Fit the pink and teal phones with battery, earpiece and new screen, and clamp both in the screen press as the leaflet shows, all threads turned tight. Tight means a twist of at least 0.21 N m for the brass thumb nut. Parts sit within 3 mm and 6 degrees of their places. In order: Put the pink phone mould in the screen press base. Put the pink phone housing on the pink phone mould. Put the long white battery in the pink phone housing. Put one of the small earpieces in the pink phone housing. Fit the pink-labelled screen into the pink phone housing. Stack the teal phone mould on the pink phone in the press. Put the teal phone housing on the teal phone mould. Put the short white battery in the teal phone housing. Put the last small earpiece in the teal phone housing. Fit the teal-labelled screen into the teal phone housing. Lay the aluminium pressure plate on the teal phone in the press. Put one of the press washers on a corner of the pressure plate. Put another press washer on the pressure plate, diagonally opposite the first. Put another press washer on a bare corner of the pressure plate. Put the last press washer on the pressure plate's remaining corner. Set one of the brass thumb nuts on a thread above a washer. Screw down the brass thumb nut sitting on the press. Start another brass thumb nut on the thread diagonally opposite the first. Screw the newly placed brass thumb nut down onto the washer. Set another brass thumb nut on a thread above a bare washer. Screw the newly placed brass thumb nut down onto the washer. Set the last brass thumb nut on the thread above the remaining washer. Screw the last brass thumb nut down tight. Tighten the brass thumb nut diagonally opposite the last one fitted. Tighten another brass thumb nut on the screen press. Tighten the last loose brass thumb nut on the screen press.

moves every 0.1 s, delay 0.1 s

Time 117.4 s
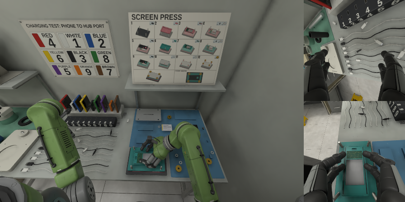C543 R491642304434575497501505600039t518473646i518528647m482533647r482467647e550623236 L377628328454586521581551471126t518574647i518426646m482426646r482574647e439618261

R498501501
R498501501502500501500
R500501500504501501500
R501502498504501502500
R501502497503500502500
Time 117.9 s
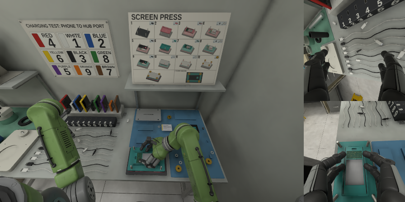C543 R490643305433574500502502600039t518473646i518528647m482532647r482467647e550625235 L377628328454586521581551471126t518574647i518426646m482426646r482574647e439618261

hold
R501500499501500500500
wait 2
Rm500483496r500518496
R500500499m500509500r500491500
Rm500510500
Rm500510501r500490501
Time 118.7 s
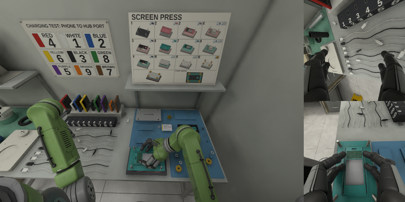C543 R490644304432574501502500600039t518473646i518528647m482533647r482466647e550625234 L377628328454586521581551471126t518574647i518426646m482426646r482574647e439618261

Rm500507500r500493500
Rm500501499r500500499
Rm500498499r500502499
Rr500503499
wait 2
R502495500m500495500r500505500
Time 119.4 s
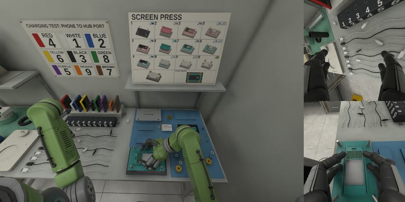C543 R490644304432574501502500600039t518473646i518528647m482540647r482460647e550625234 L377628328454586521581551471126t518574647i518426646m482426646r482574647e439618261

R504489504500500501500m500489500r500510500
R509483514500500502500t500502500i500496499m500496499r500504500e496496516
R516481525500500502500t500508498i500488497m500490498r500510498e495495526
R523482535500500503500t500499500i500501500m500497500r500503500
R527486540500500503500i500504501m500496500r500504500
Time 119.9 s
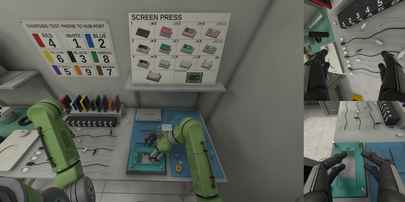C543 R496636314430571501502500600028t518477645i518521645m482530646r482471646e549623244 L377628328454586521581551471126t518574647i518426646m482426646r482574647e439618261

R530493542500500503500
R531499543501500503500
R530505543r500501500
R529510543501501501500
R528514542
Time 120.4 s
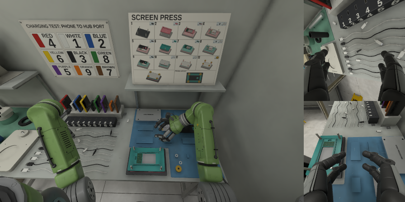C543 R512637337427568500501501600040t518472646i518528647m482529646r482472646e552618264 L377628328454586521581551471126t518574647i518426646m482426646r482574647e439618260

R526516542
R522518537
R517518529
R510515517
R504510507e502508507 Le500499501
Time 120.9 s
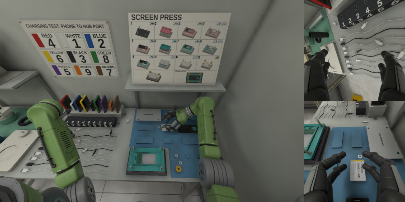C543 R522645354426568500501501600040t518472646i518528647m482529646r482472646e556616279 L377628328454586521581551471126t518574647i518426646m482426646r482574647e439618260

R501506501
hold
R500500499
hold
hold
hold
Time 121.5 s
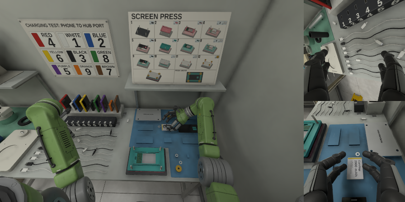C543 R522646355427568501502500600040t518472646i518528647m482529646r482472646e556618279 L377628328454586521581551471126t518574647i518426646m482426646r482574647e439617260

R500502499
R500505499
R500507500
R500508500500500499500
R500508499
R500506499
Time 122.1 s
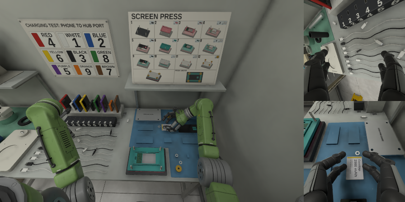C543 R522650355427569501502500600040t518472646i518528647m482529646r482472646e556619279 L377628328454586521581551471126t518574647i518426646m482426646r482574647e439617260

hold
hold
hold
Rt500502500i500497500m500498500r500502500
Rt500504500i500495500m500496500r500504500
Ri500495500
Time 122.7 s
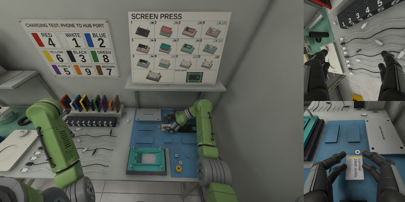C543 R522651355427569501502500600036t518474646i518526647m482528646r482472646e556619279 L377628328454586521581551471126t518574647i518426646m482426646r482574647e439617260

Rt500504500i500495500m500501500r500505500
Rt500504500i500495500r500505500
Rt500504500r500505500
Ri500498500r500505500
Rt500499501r500503500
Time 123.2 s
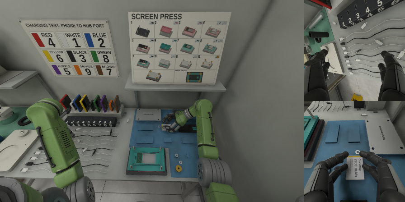C543 R522651355427569501502500600023t518480646i518520647m482529646r482475647e556619279 L377627328454586521581551471126t518574647i518426646m482426646r482574647e439617260

Rt500503499i500493498m500492499r500508498
Rt500510497i500484495m500483496r500517495
Rt500516494i500477490m500475492r500525490
Rt500514494i500481491m500475491r500527489
Rt500492503i500513504m500493500r500505499
Ri500517506m500492500r500506499
